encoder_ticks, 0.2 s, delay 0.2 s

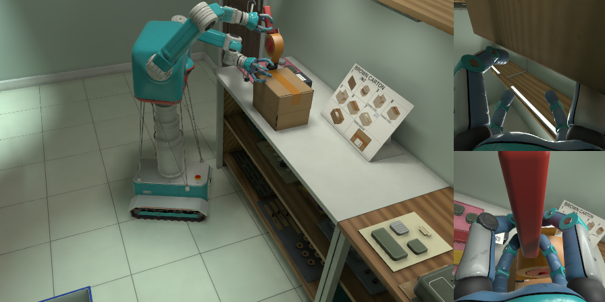R joints 143 39 -105 103 -122 55 28, 542 27 399, 92 26 -30, 18 -95 -27, 28, tips 0 -20 123, 20 0 122, 0 22 123, -20 0 122. L joints 81 12 -63 95 -2 -67 28, 543 -156 236, 86 -49 -11, 30 67 -68, 65, tips 0 40 123, 40 0 123, 0 -39 123, -39 0 123. Torso joints 349. Base. Camera 419 -1910 1112, -3 79 -61, 100 5 2
3673,2496,855,3222,655,2672,2371,28,0,-20,123,20,0,122,0,22,123,-20,0,122,2966,2180,1328,3127,2027,1285,2364,65,0,40,123,40,0,123,0,-39,123,-39,0,123,349,0,0,2048

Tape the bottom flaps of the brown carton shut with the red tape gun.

3712,2344,832,3188,656,2755,2363,12,2,7,105,-21,7,88,5,-25,75,13,9,97,2949,2178,1323,3124,2007,1295,2384,72,0,46,122,40,0,123,0,-39,123,-40,0,123,348,0,0,2048
